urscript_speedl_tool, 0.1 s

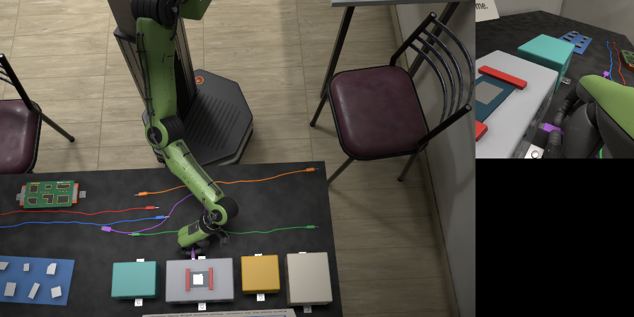R -169 1439 259, -1 94 -35, -100 -3 -7, 2, tips 17 34 106, 19 57 109, 6 46 63, -10 44 56. Base. Camera 1471, -2 93 37, 100 2 0

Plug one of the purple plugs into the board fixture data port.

speedl(in_tool([0.009, 0.000, 0.000, 0.00, 0.00, 0.00]), a=5)
rq_move(255)
set_thumb([0.000, 0.000, 0.000])
set_index([0.000, 0.000, 0.000])
set_middle([0.000, 0.000, 0.000])
set_ring([0.000, 0.000, 0.000])
set_base([0.000, 0.000, 0.00])
